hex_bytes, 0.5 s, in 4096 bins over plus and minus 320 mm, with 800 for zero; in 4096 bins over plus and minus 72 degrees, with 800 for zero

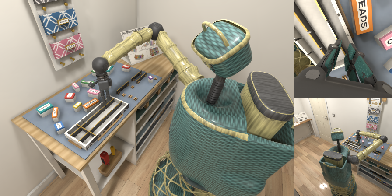R -240 676 772, 0 100 -1, -29 1 96, 20. Base. Camera 768, 2 66 75, 100 -3 0

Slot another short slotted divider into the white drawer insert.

5E0A958007F780A4DBD23800800800
